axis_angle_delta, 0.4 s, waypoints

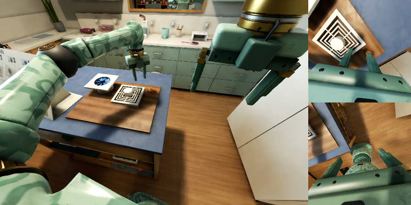R 411 -53 1108, 0 0 -100, 0 -100 0, 110. L 634 282 936, 0 -1 -100, 72 -69 1, 43. Base. Camera 190 28 1262, 64 24 -73, 35 -94 0

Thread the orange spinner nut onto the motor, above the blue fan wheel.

right position: 0.0 0.0 0.0; rotation: 0.88 -0.47 0.11 0.1
left position: 1.5 -5.8 -3.6; rotation: 0.04 0.06 1.00 4.3
base: 0.0 0.0 0.0
